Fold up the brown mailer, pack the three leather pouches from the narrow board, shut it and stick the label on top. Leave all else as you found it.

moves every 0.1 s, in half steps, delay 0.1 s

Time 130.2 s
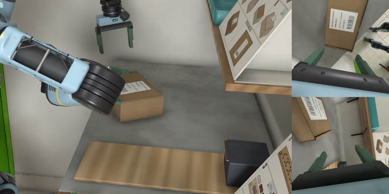C525 R485635550591521535519402508090e472600469 L474625617512599505408513464099e413566669

hold
L502500499501500502500
hold
hold
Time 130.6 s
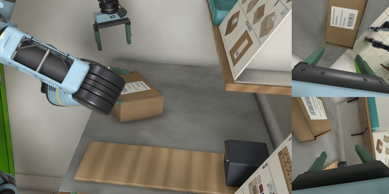C525 R485635550591521535519402508090e472600469 L473624618513599505408514464099e412566670

L500502500
hold
hold
hold
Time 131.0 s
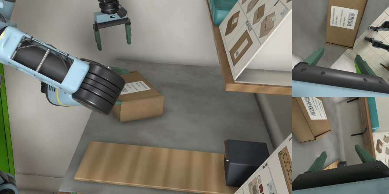C525 R485635550591521535519402508090e472600469 L473624618513599505408514464099e412566670

hold
hold
hold
hold
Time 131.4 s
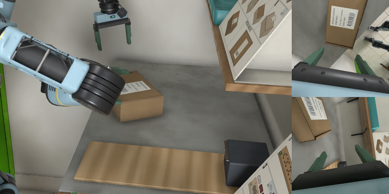C525 R485635550591521535519402508090e472600469 L473624618513599505408514464099e412566670

done
